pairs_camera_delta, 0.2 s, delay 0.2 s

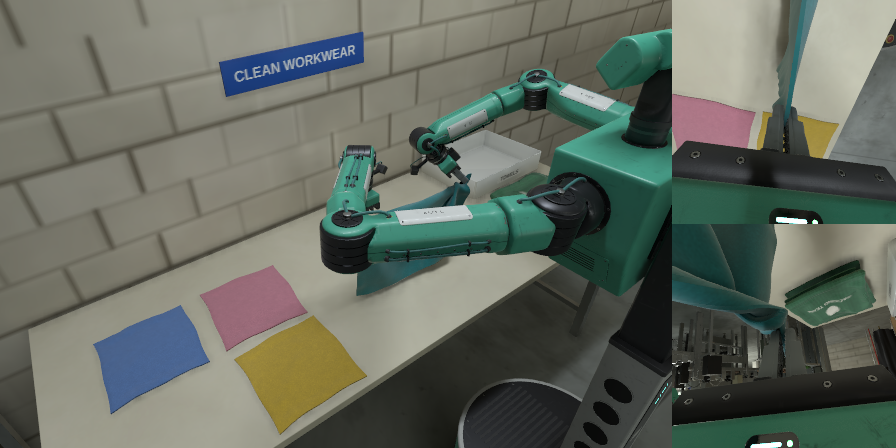R 419 -150 1434, 73 51 46, -12 -56 82, 5. L 72 3 1241, 6 82 57, 57 44 -69, 3. Base. Camera 1025, -5 -81 -58

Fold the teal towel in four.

R: position x=+15 y=+31 z=+0 rotation rx=+0.5 ry=-4.2 rz=-2.8 grip=-3 | L: position x=+18 y=+36 z=-2 rotation rx=+0.6 ry=-0.4 rz=+0.2 grip=-2 | base forward=+0 left=+0 turn_left=+0.0
